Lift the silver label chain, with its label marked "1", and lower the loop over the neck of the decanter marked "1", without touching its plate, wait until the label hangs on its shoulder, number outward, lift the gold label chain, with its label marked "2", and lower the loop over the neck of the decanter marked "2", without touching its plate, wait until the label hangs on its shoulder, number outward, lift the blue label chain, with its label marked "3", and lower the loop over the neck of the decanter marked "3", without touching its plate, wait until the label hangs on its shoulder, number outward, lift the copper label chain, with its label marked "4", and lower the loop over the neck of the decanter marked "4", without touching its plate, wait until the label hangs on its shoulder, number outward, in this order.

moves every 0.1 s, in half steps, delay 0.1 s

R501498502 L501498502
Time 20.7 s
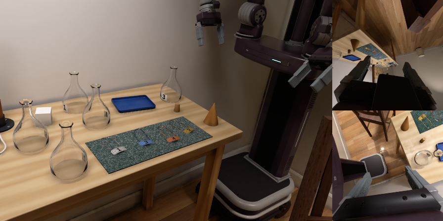C526 R554564545522591464410505457094e584459584 L604563435438574473513475404094e649464488

R515498504
R536500508
R557500512
R573498514
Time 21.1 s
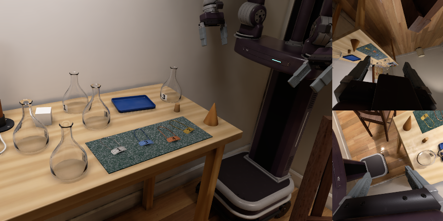C526 R560564546521591464410505458094e586459585 L603563435438574473513475404094e649464489

R571498513
R555498511
R532498508
R512500503
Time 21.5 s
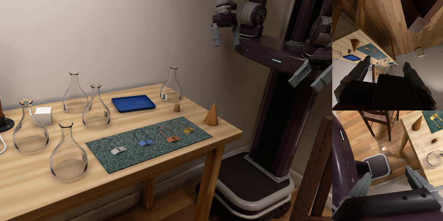C526 R572564548521591464409504458094e597456589 L604563435438574473513475404094e649464488

hold
hold
hold
B500501498
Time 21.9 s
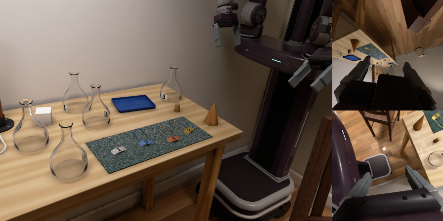C526 R574564549521591464410505457094e598456589 L604563435438574473513475404094e649464488

B501502492
B502504484
B503507476
B504509469
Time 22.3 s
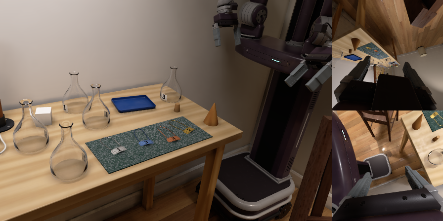C526 R574564549521591464409505460094e599456590 L601563435437574474510475404094e648464487

B505511461
B506513454
R500498500 B507515447
B508517442
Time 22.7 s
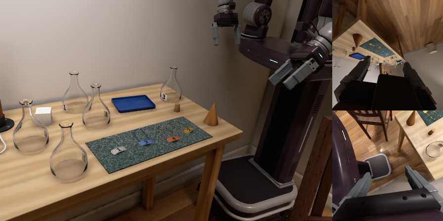C526 R573564553515591461404505473094e603456589 L584563436434574483497475403094e640464482

B509518436
B510519432
B510520427
B511521424
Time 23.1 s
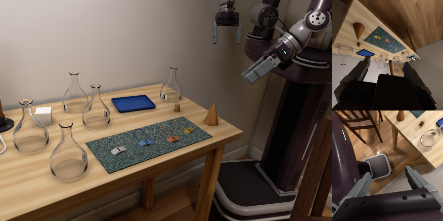C526 R573564558507591459400505492094e610456588 L561563441432574496478475406094e625464476

B511522421
B511523420
B512523419
B512523418
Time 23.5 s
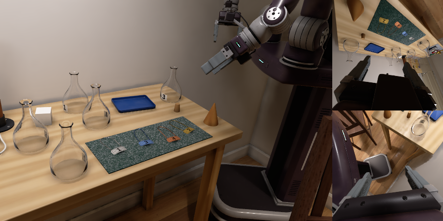C526 R575564564497591458402505517094e617456584 L535563454434574513455475414094e605464472

B512522418
B511522421
B511522423
B511521425
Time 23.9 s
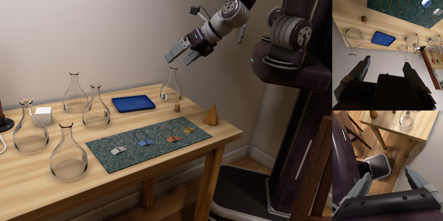C526 R578564570487591460409505541094e624456579 L512563473439574529436475428094e585464473

B510520429
B509518434
B508517438
B508516444
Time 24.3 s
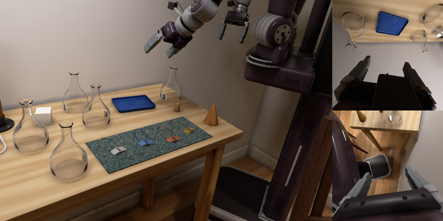C526 R582564574479591464419505559094e629456573 L496563494446574541422475443094e567464478

B507514450
B506512457
B505510464
B503508472
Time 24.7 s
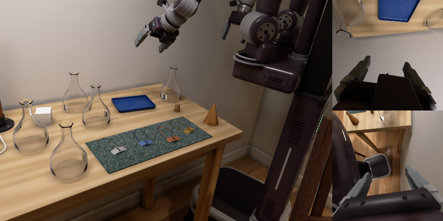C526 R585564576474591468429505570094e631456568 L488563510453574549414475455094e555464484

B502506479
B502504487
hold
hold
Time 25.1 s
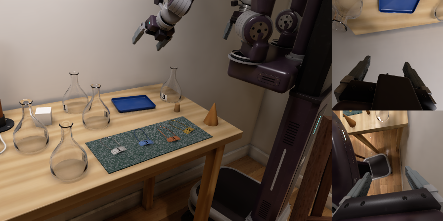C526 R586564577472591469433505574094e632456566 L486563515456574551412475460094e551464487

hold
hold
hold
hold
L500506485481504497500
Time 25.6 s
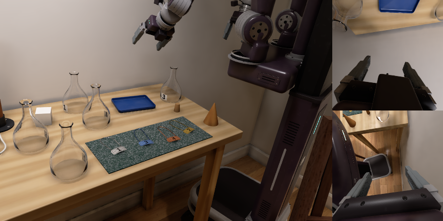C526 R586564577472591469433505574094e632456566 L486563516456574551412475460094e551464487

L499512468462508492500
L497516458450510491500
L496518450445514489500
L494520444448516490500
